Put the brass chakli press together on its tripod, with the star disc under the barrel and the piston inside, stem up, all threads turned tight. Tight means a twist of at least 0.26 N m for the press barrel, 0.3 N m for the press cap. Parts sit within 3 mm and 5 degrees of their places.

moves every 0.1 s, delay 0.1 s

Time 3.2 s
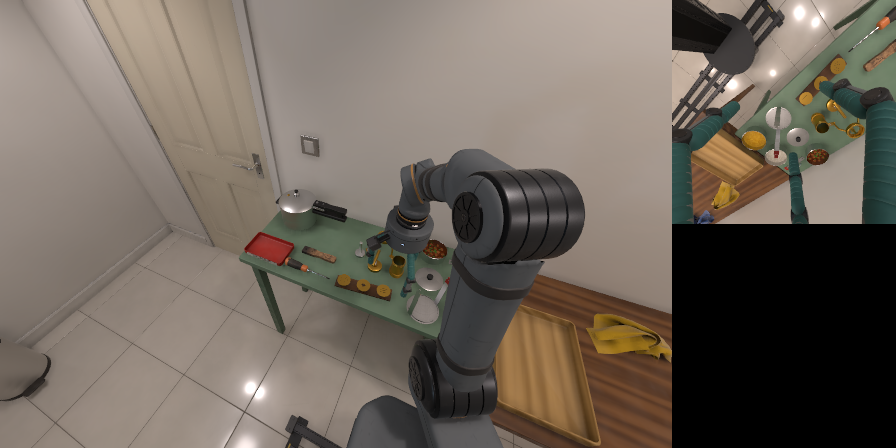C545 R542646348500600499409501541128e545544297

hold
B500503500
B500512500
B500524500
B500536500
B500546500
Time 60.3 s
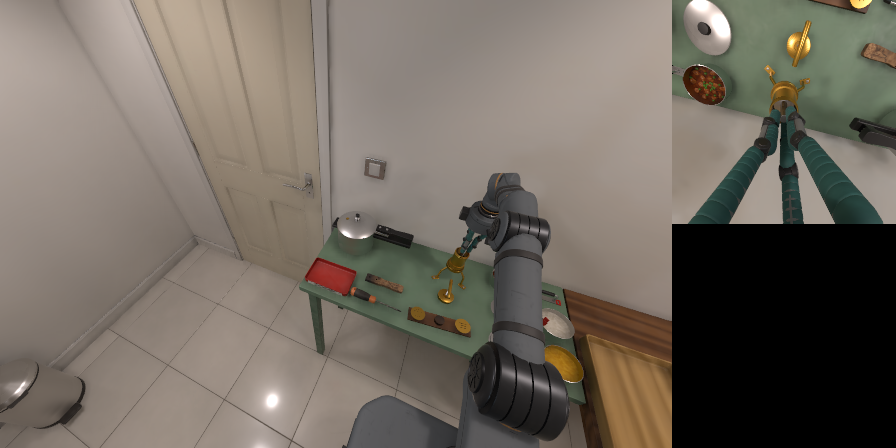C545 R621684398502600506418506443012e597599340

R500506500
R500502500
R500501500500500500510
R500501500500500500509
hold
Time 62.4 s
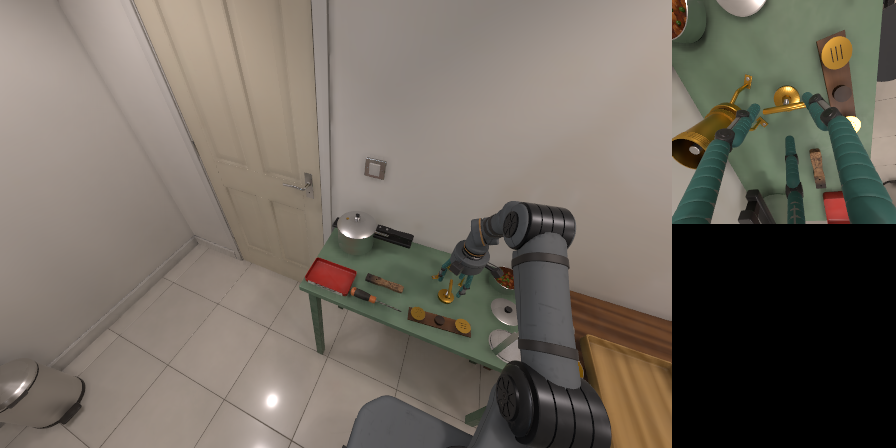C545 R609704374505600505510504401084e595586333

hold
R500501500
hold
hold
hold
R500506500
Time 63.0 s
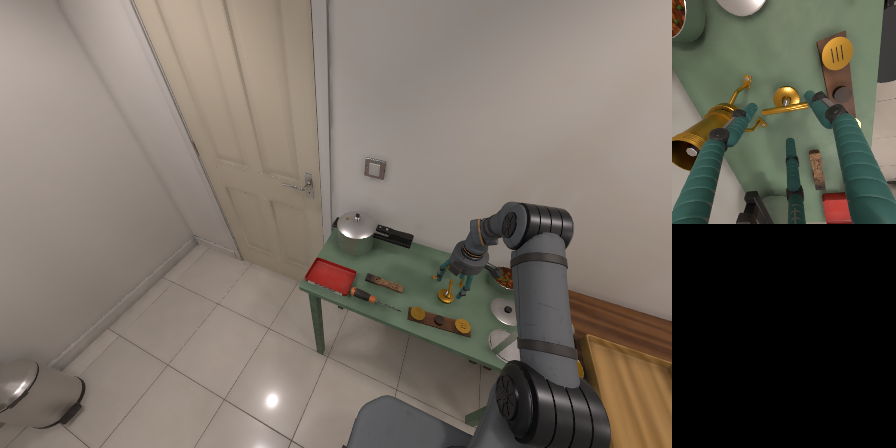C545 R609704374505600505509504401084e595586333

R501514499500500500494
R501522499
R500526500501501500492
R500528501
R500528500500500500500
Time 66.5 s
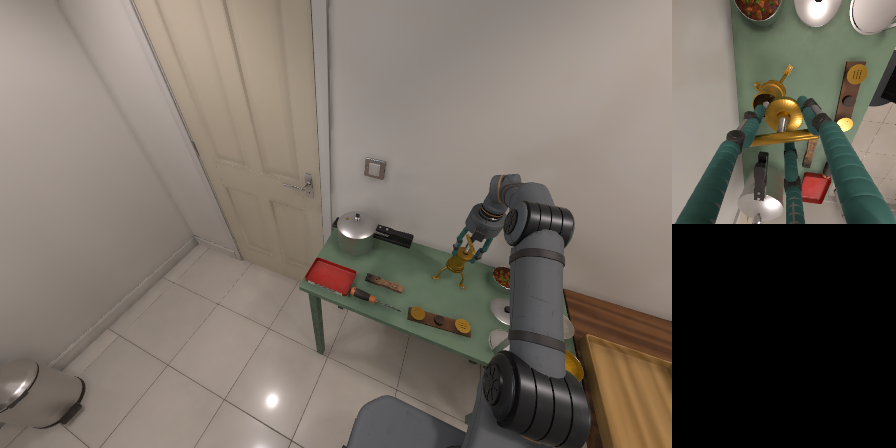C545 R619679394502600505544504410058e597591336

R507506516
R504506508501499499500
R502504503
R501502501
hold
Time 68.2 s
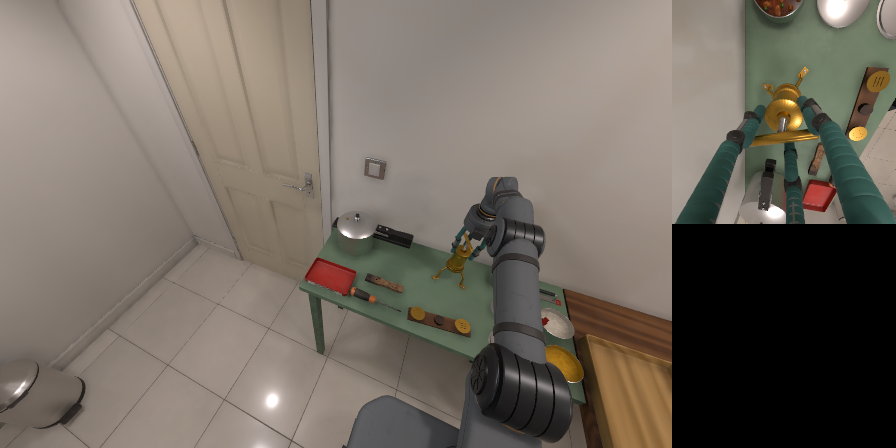C545 R621686399501600507546505411058e597603340

R500504501501523501500
R500504501501544503500
R500504500501553504500
R500504500502553505500
R500504500502540505500
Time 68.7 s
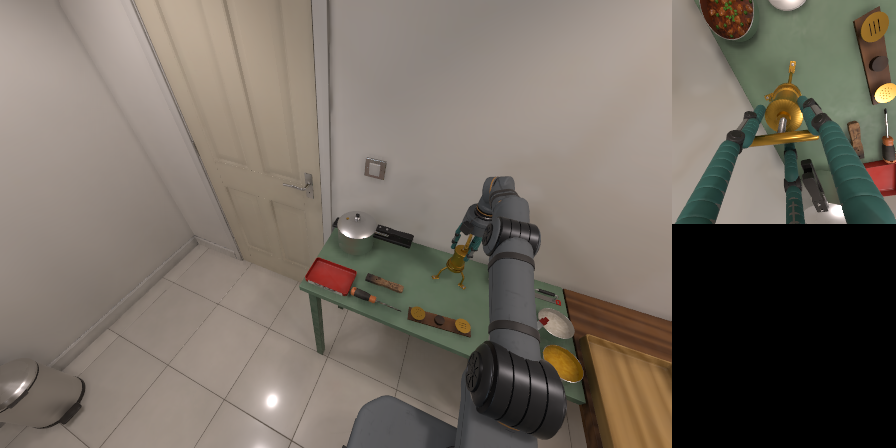C545 R622686399505600506485506401058e596604342

R500504500502526505500
R500504500502520504500
R500504500502519503500
R500504500502519503500
R500499500500493500500
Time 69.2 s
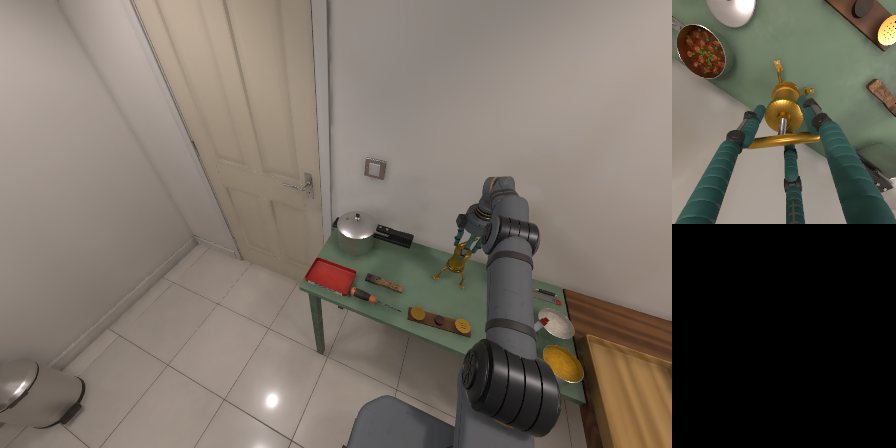C545 R621686399504600506439507421059e595603342

hold
hold
hold
hold
R500499500500522501500
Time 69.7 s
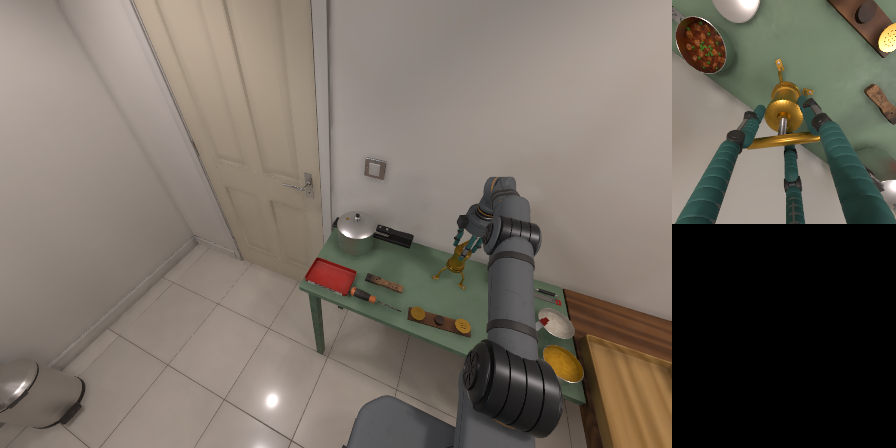C545 R621686399503600506450507414058e596603341

R500500500501544502500
R500500500502553503500
R500501500504553504500
R500501500505553505500
R500501500505553505500
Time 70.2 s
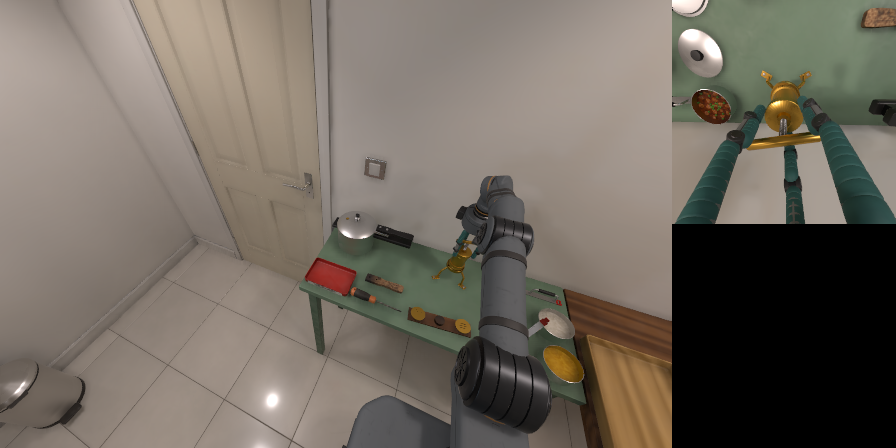C545 R621686399505600505401506487059e593604342

R500501500504554505500e497509501
R500502500504554505500
R500502500504553504500
R500503500504553504500
R500503501504553505500
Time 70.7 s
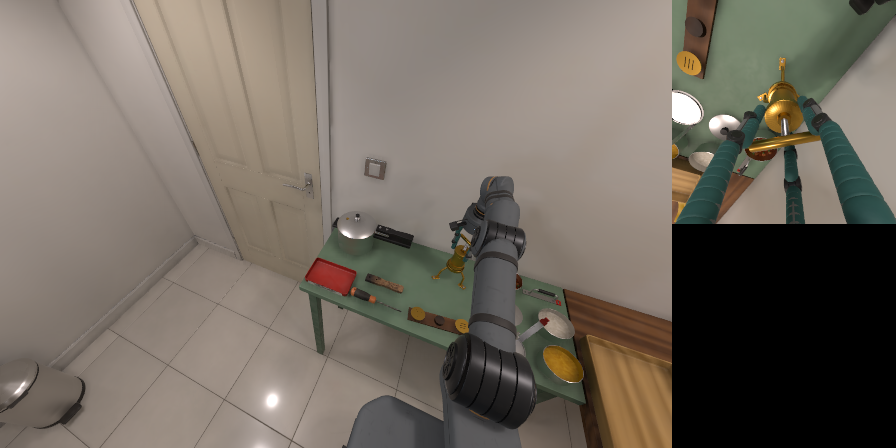C545 R621687399505600504435500576059e591609343

R500503501504553505500
R500504501504553505500
R500504501505554505500
R500504501505554505500e499506498
R500504501504553504500e499501498
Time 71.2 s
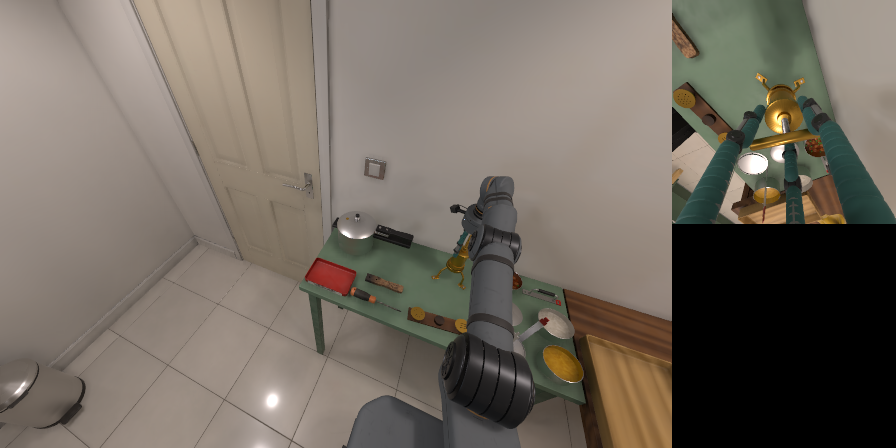C545 R621687399505600505529494595059e591612343

R500503501504553504500e499502500
R500503501504553504500
R500503501504553505500
R500503501504553505500
R500503501504554505500
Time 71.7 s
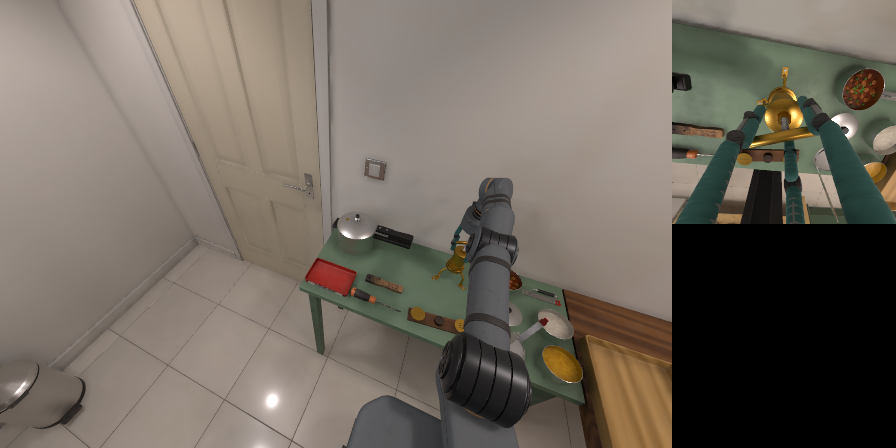C545 R622688399506600504596493528059e591615343

R500503501504554506500e503493499
R500503501505554506500
R500503501506550505500
R500503501504531503500
R500502501502511501500
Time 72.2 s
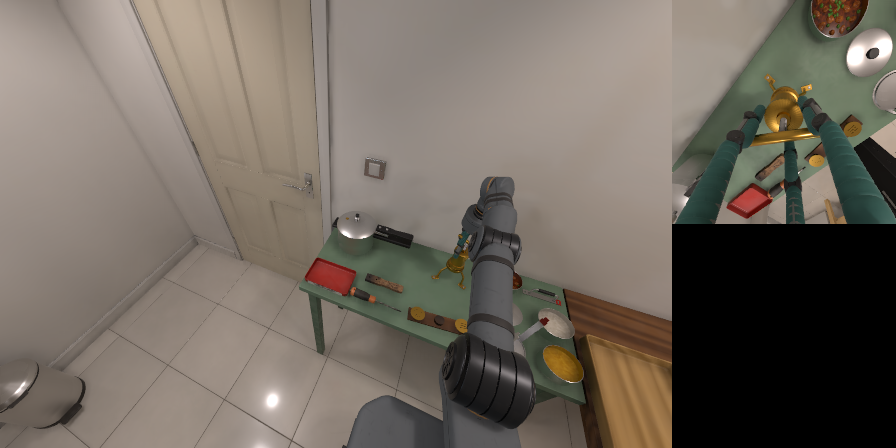C545 R621687399504600505585499448059e591613343

hold
hold
R500499500500500500500
hold
hold
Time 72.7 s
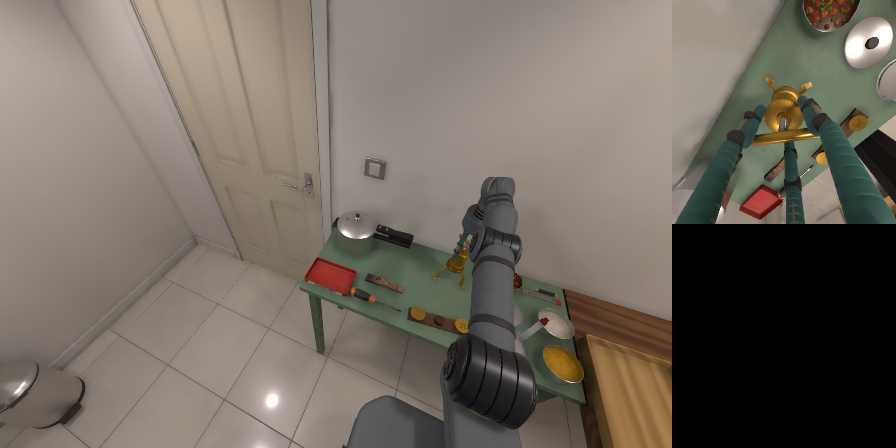C545 R621687399504600505583499444058e592613343

hold
R500500500500500500540
R500500500500500500540
R500500500500500500540
R500500500500500500539
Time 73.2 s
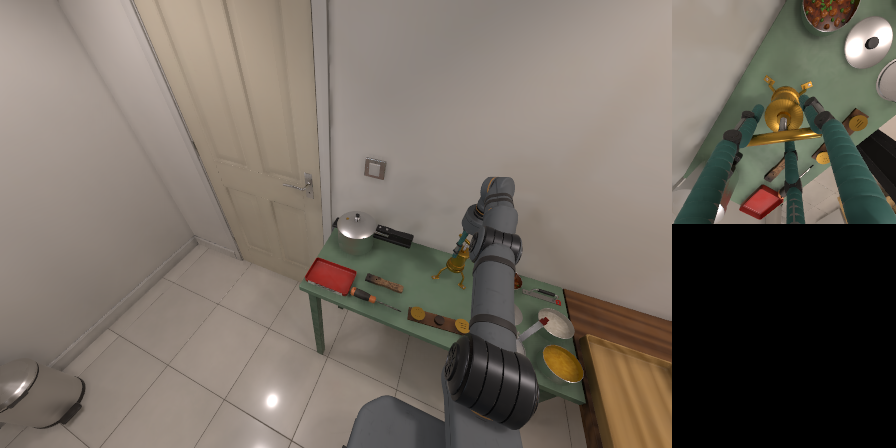C545 R621687399504600505583499444072e592613343

hold
hold
hold
hold
R500500500500499500500
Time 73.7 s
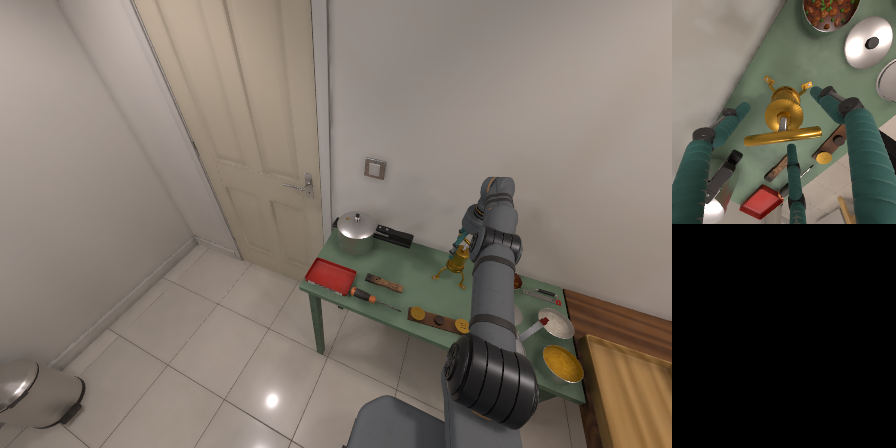C545 R621687399504600505583499444103e592613343

R500501500500485499500
R500502500500468498500e497490500
R499502501499457497500
R500501501498451497500
R501500500498448497500
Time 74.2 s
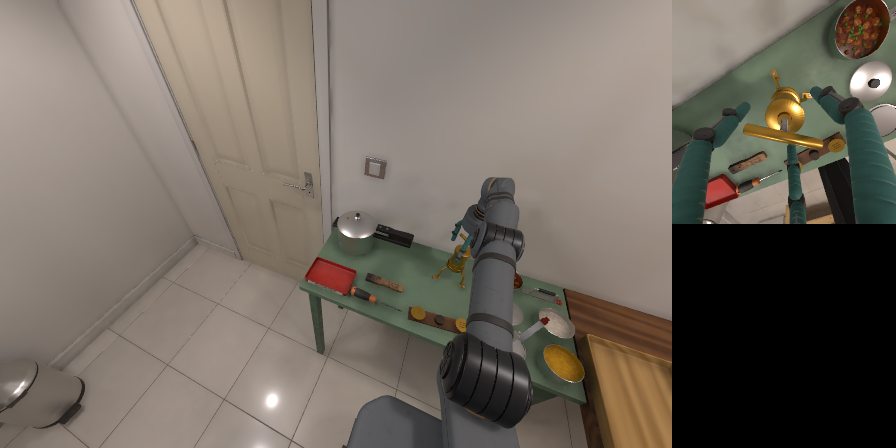C545 R621687400504600506600496501103e592609343

R502500500498447497500
R500500500498447497500
R499500500498447496500
R500500500498447496500
R500500501498448497500
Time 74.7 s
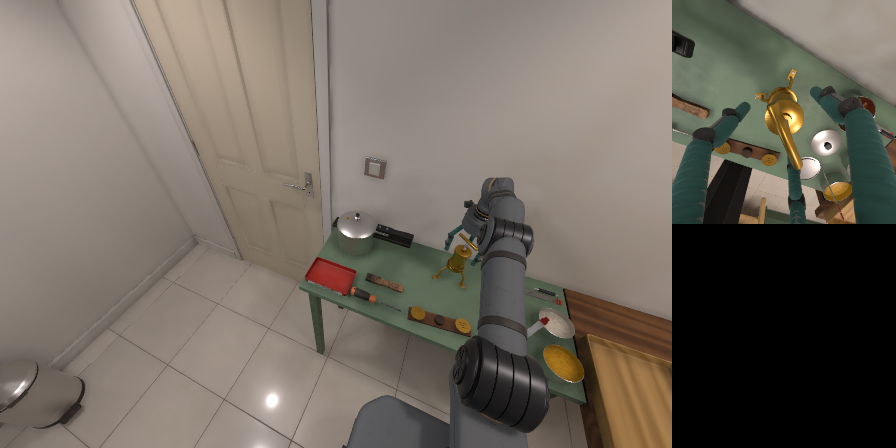C545 R621687399504600506561493579103e594605342

R501500500498448497500
R501500500498447497500
R500500499498447497500
R499500499498448497500
R499500500498448497500
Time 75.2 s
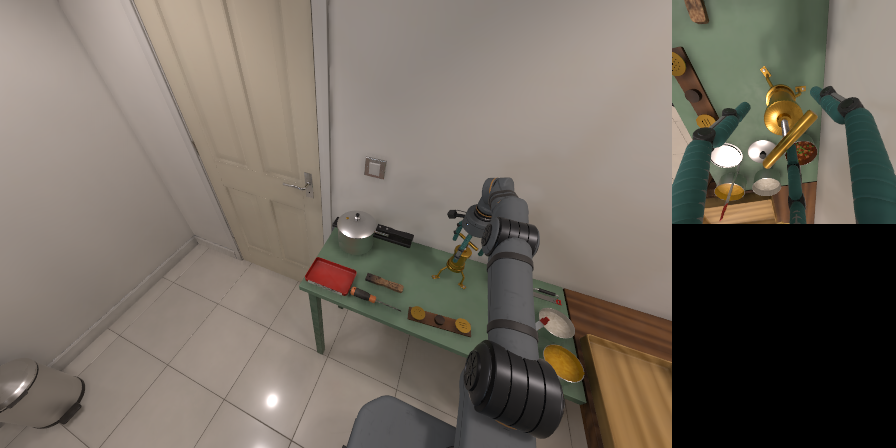C545 R621687399504600506457496590103e596604341

R500500500498448497500
R501500500498447496500
R500500500498447496500
R499500500497447497500
R500500499497448497500
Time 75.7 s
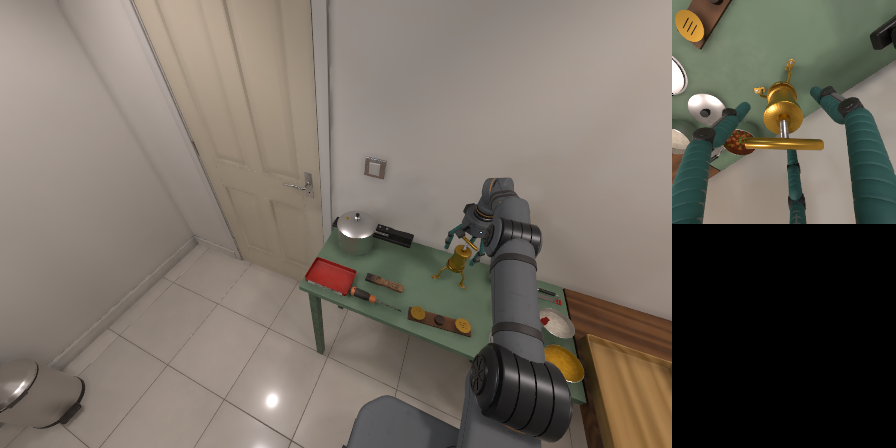C545 R621687400504600506403503523103e596604341

R500501500498448497500
R500500499498447496500
R500500499498447496500
R500499500498447497500
R499500500498448497500
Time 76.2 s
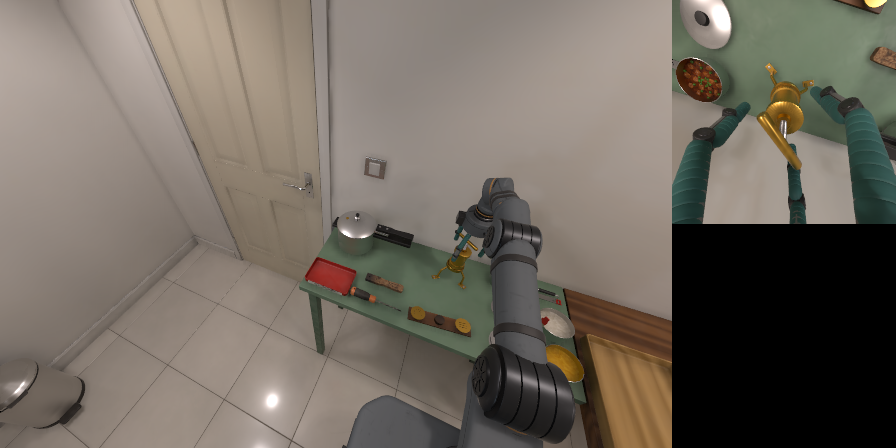C545 R621687400504600506436507424103e597605341

R499501500498448496500
R500500500498457497500
R501500499499478498500
hold
hold
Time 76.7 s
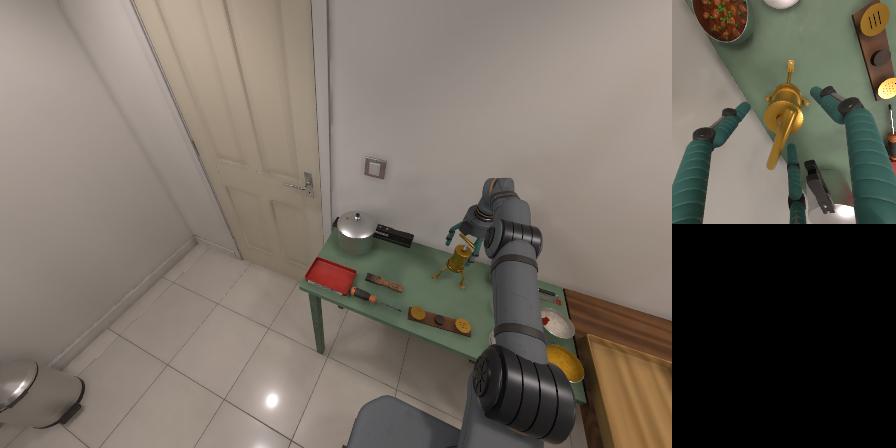C545 R621687399504600506490506401103e597605340

R501499500500501500460
R500500500500501500460
R500500500500500500460
R500500500500500500460
R500500500500500500460
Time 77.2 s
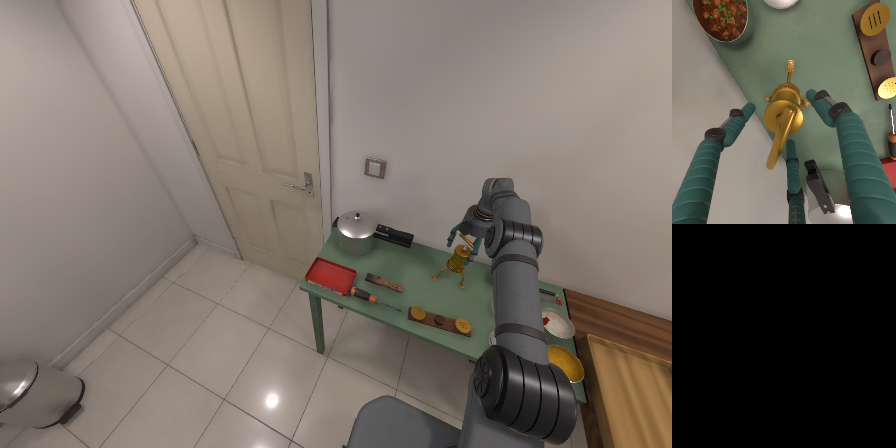C545 R621687399504600506490506401081e597605340

R500500500500500500467
hold
hold
hold
hold
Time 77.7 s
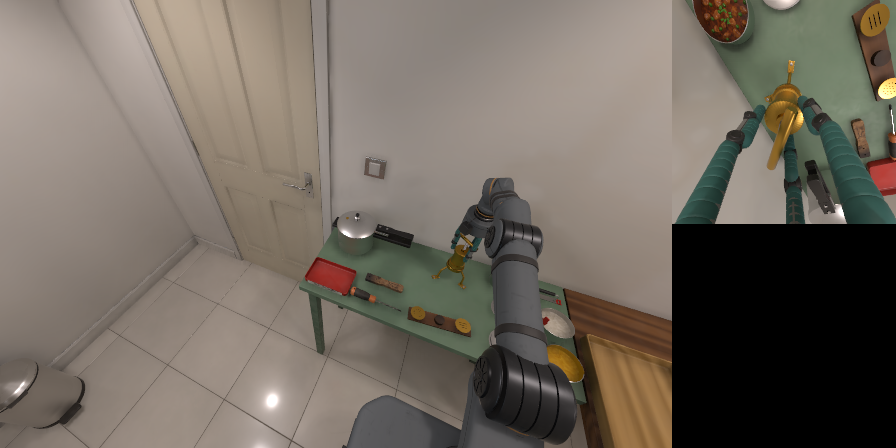C545 R621687399504600506490506401059e597605341

hold
hold
R499500500500510501500
R499500500501531503500
R499500500502547504500
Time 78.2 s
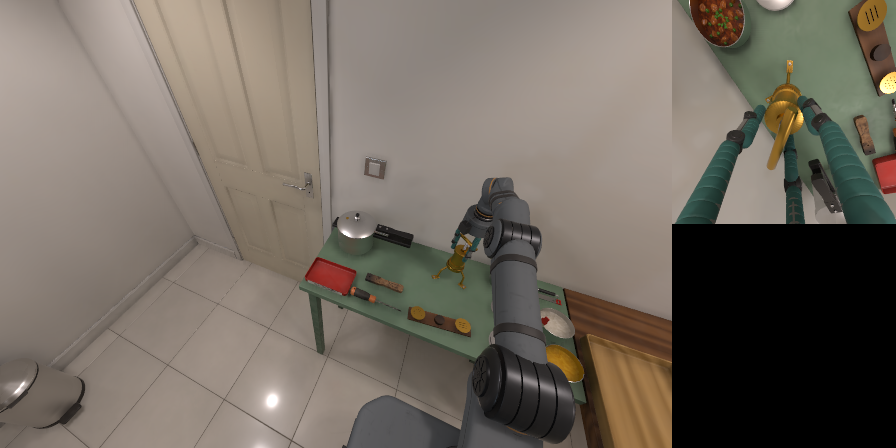C545 R621687399505600506478506403058e597605341

R499500500503553505500e504503499
R499500500504553506500
R499500500505553506500
R499500501505554505500
R499500501504554505500
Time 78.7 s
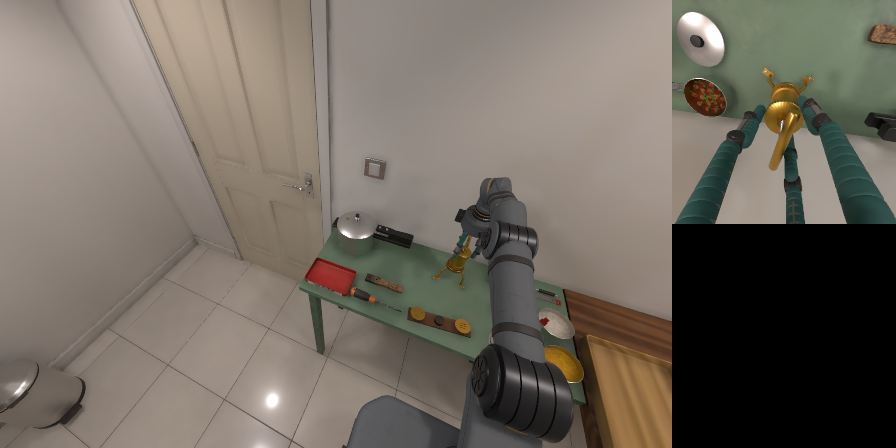C545 R621688399506600504404507474059e595607341

R499500501505553505500
R499500501505553505500
R500500501505553505500
R500500501505553504500
R500500501504553504500
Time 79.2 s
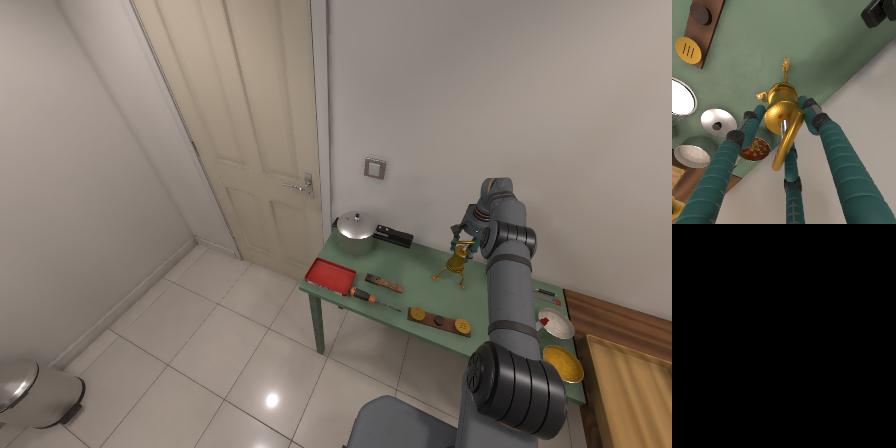C545 R621688399504600505426500567059e596606341

R500500501504554504500
R500500501504553504500
R500500501504553505500
R500500501504553505500
R500500501504554505500
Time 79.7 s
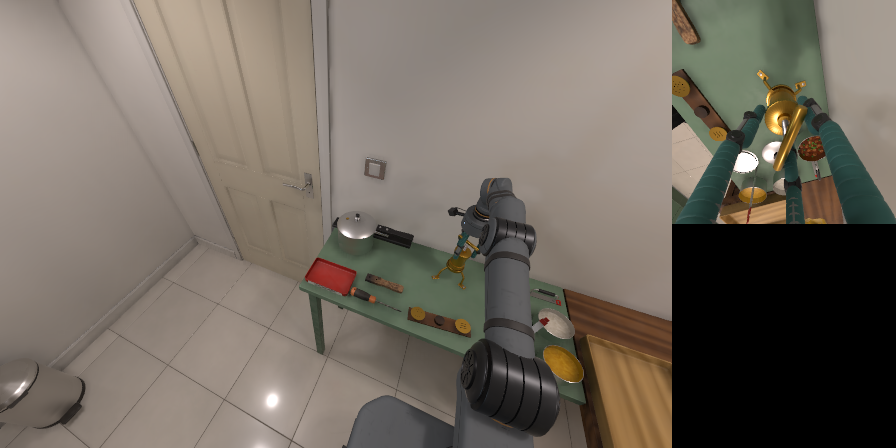C545 R621688399505600504516495599059e594605342

R500500501504553504500
R500500501504553504500
R500499501504553505500
R500499501504554505500
R500499501504554504500
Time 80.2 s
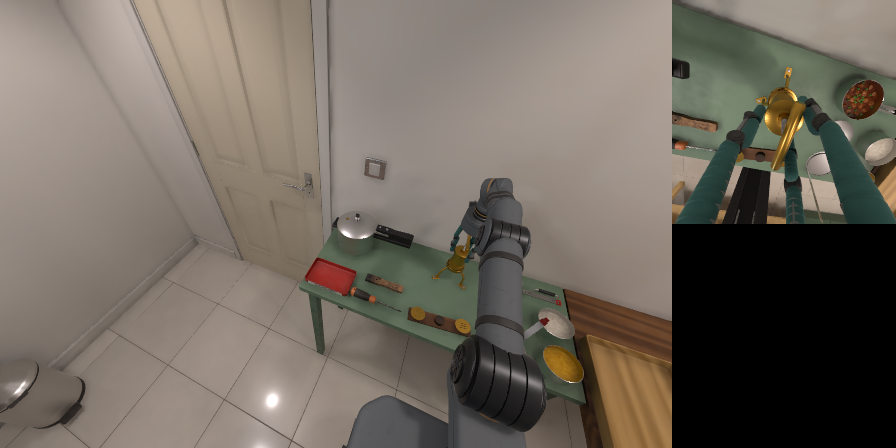C545 R621688399504600505592494539059e593607342

R500500501503553504500
R500500500503553504500
R500500500503553504500
R500500500503544504500
R500500500503522502500
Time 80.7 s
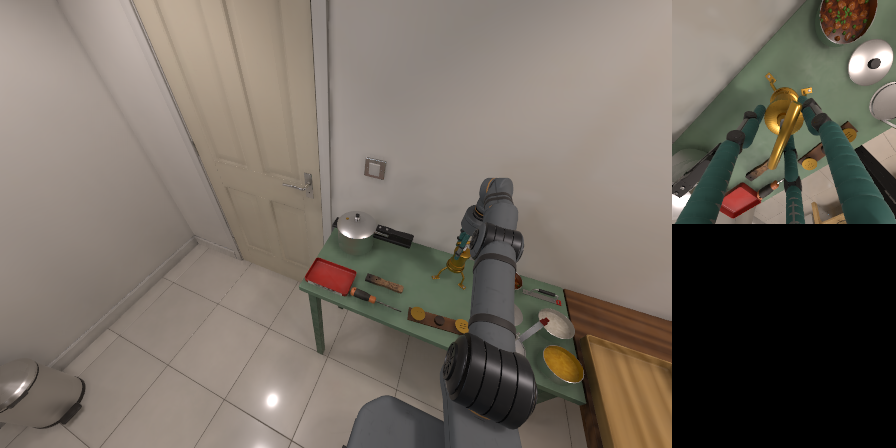C545 R621688399505600504586498449058e592611342

hold
R500499500502501501500
hold
hold
R500499498500500500500
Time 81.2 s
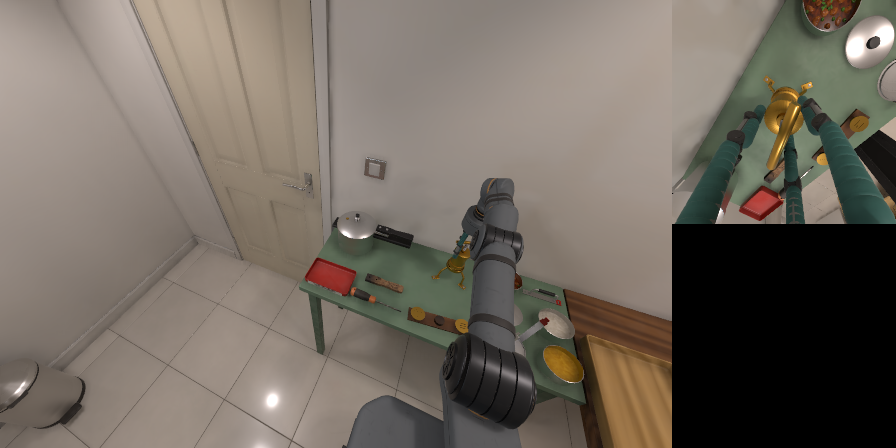C545 R621688399504600504583499444058e591611342

hold
hold
hold
R499499499
hold
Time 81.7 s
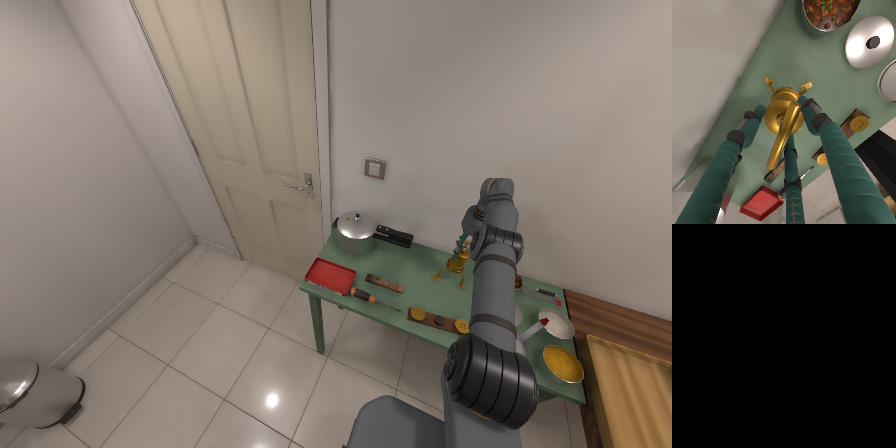C545 R621688399504600504583499444058e592612343

hold
hold
R500499499500500500540
R500499499500500500540
R500499499500500500540
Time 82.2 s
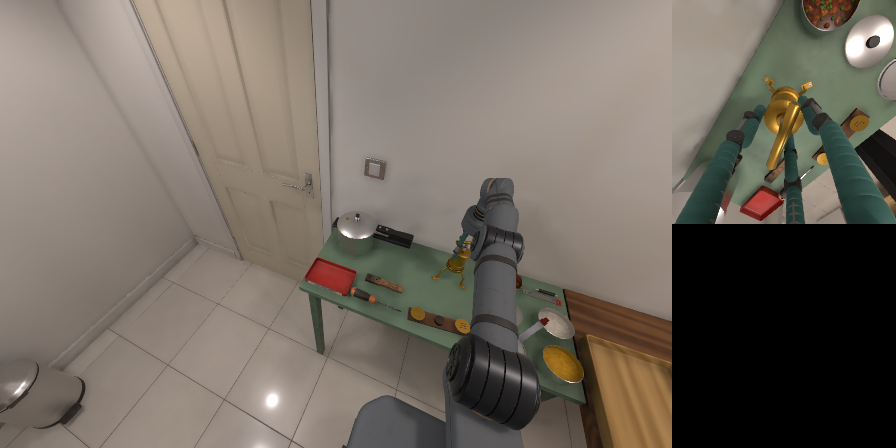C545 R621688399504600504582499443065e592612343

R500500500500500500538
hold
hold
hold
hold
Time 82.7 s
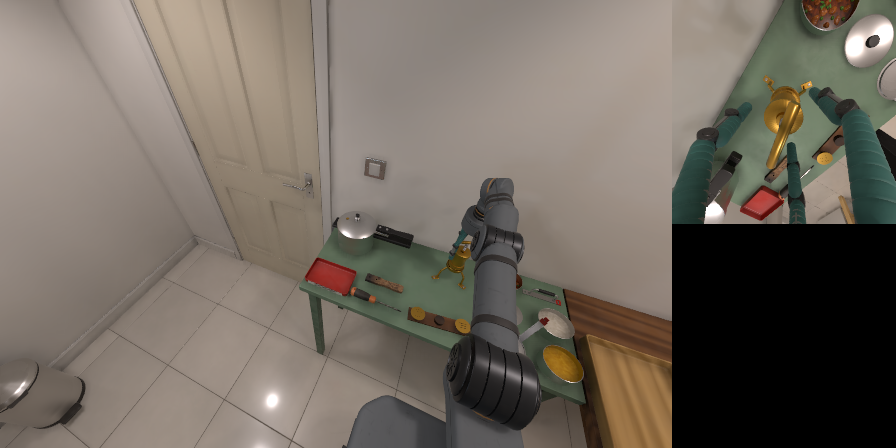C545 R621688399504600504582499443103e593612343

R500500500501497500500
R500500501501482499500e497488500
R500500502500467498500
R501499501499458497500
R501500500498453497500
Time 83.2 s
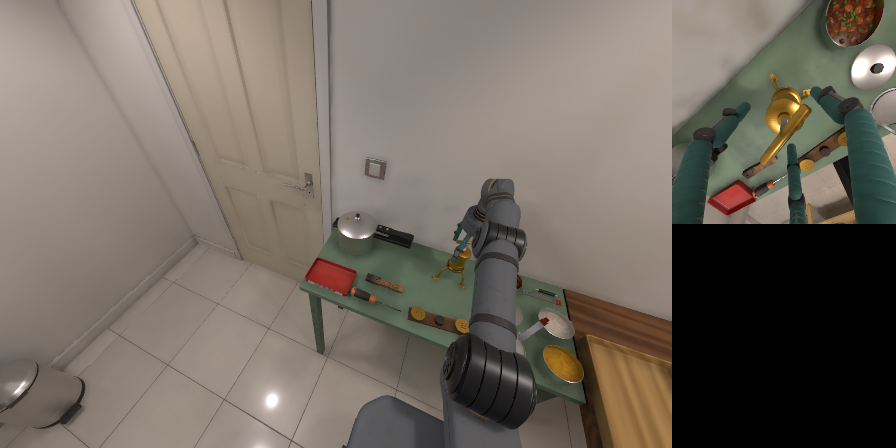C545 R621688399504600506598497482103e592608343

R500500501498450497500
R500500500498449496500
R500500500498449497500
R500499500498449497500
R501500500498449497500
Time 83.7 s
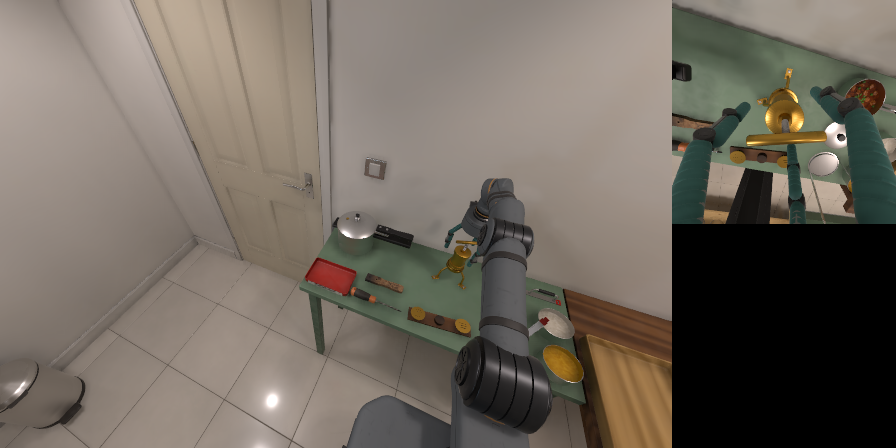C545 R621688399504600505571493570103e595606342

R500500500498449497500
R499500499498450497500
R499500500498450497500
R500500500498449497500
R501500500498449497500
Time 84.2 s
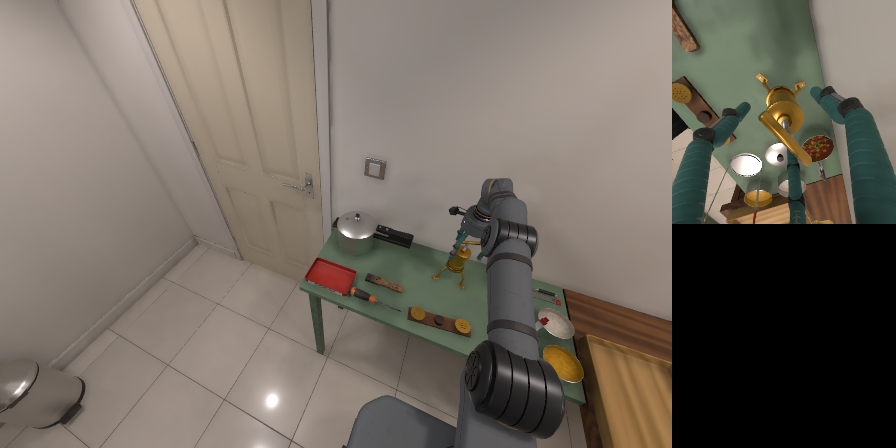C545 R621688399504600506482495598103e596606342

R500500500498449497500
R500500499498449497500
R500500500498450497500
R500500500498450497500
R499500500498449496500
